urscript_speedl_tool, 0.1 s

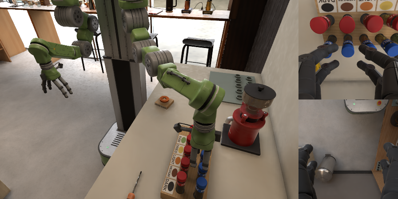R -532 552 820, 0 100 0, 94 0 -34, 126, tips 18 -74 147, 18 74 147, -18 74 147, -18 -74 147. L 159 530 360, 9 100 -4, 40 0 92, 37, tips 18 27 147, 18 -26 147, -18 -26 147, -18 26 147. Base. Camera 711, -2 61 79, 100 3 0

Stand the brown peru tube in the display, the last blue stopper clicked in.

speedl(in_tool([0.002, -0.004, 0.000, 0.00, 0.00, 0.00]), a=5) # right
rq_move(0) # right
set_thumb([0.000, 0.000, 0.000]) # right
set_index([0.000, 0.000, 0.000]) # right
set_middle([0.000, 0.000, 0.000]) # right
set_ring([0.000, 0.000, 0.000]) # right
speedl(in_tool([0.210, 0.036, -0.044, 0.00, 0.00, 0.00]), a=5) # left
rq_move(131) # left
set_thumb([0.000, 0.051, 0.000]) # left
set_index([0.000, -0.048, 0.000]) # left
set_middle([0.000, -0.054, 0.000]) # left
set_ring([0.000, 0.049, 0.000]) # left
set_base([0.000, 0.000, 0.00])
